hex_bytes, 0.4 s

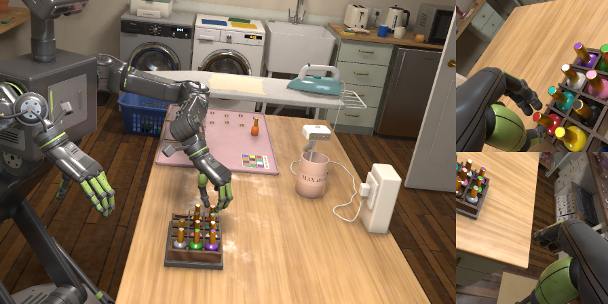R -249 569 930, 1 100 0, 97 0 -24, 96, tips 15 -12 123, 21 106 124, 4 106 125, -13 107 122, -28 104 102. L 34 690 1169, 7 100 -3, -87 7 49, 20, tips 15 -29 125, 24 -64 126, 6 -65 126, -10 -42 62, -22 -40 57. Base. Camera 1626, 4 41 91, 99 -11 0

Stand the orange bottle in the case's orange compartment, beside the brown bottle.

7FB8008028008008000008008008008008008008008008008008008008008008005918A86C37FE7EE74CBDD8008147FE8007D88008007E780080180E81480980080E800800800
